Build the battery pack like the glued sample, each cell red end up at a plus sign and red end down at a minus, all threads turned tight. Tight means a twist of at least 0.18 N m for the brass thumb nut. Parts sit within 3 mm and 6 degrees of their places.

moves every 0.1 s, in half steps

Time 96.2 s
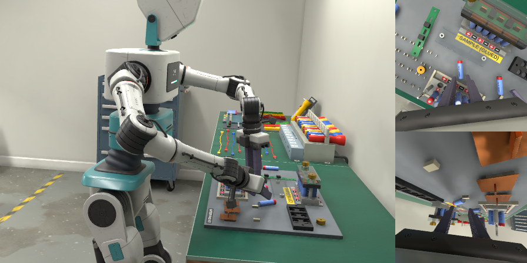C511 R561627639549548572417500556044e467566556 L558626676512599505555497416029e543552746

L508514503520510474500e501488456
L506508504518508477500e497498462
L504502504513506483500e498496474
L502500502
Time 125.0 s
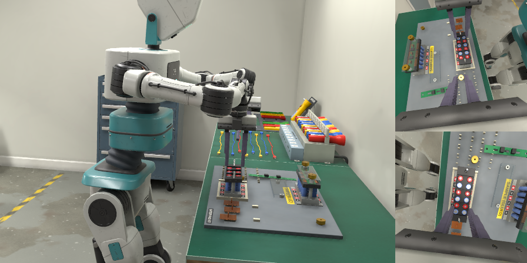C511 R538611662502600500600498493032e517546592 L548599718496586450400500507021e506555811

R494498398500500502473
R492506398e442490418
R492514398498500502500e438496427
R494520398e433502431 L500500500
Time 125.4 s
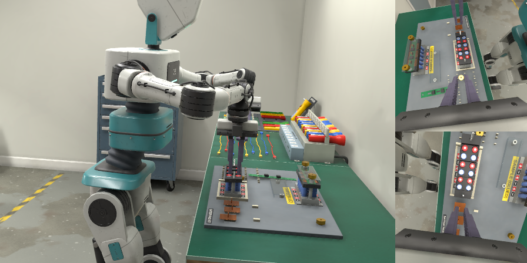C511 R537612642501600501600499493016e504545573 L548599718496586450400500507021e506555811

R494532402
R495542410
R495554434
R497558460
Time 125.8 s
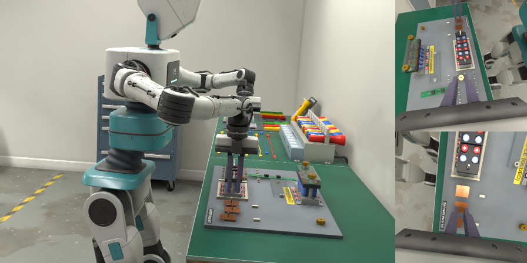C511 R535623622500600500600500493016e491547562 L548599718497587450400500506021e506555811

R499536482
hold
R500500500
hold
R502504500
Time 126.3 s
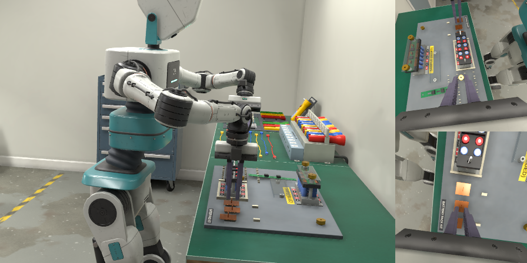C511 R535626620500600500600500493016e489549562 L548599718497587450400500507021e506555811

R500526502
R498546504
R498538504
R500522502
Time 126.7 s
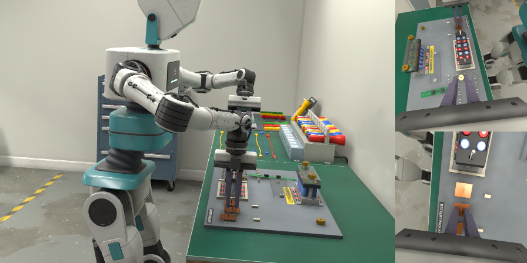C511 R535633621500600500600500493016e490552563 L548599718497587450400500507021e506555811

R500510500
R500504500
hold
R500500500500500500484
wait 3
